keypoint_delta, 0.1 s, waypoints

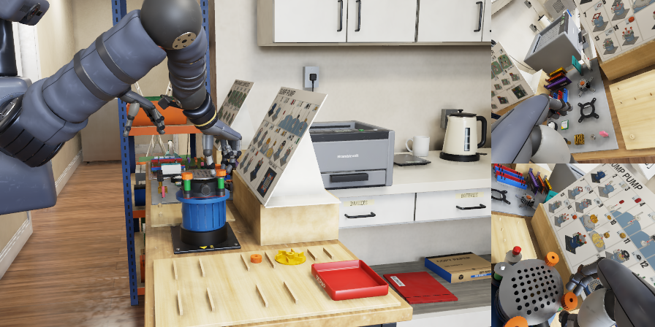R -66 250 1158, 2 100 3, 62 -3 79, 31, tips 15 24 125, 24 70 125, 6 69 125, -10 41 66, -21 39 60. L -321 206 1515, 0 100 0, -85 0 -53, 96, tips 15 12 123, 21 -106 124, 4 -106 125, -13 -107 122, -28 -104 102. Base. Camera 446, 0 20 98, 100 1 0

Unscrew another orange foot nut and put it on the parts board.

R500499502490500513515500484t500500500i500500500m500500500r500500500l500501499 L501501500 B500500500
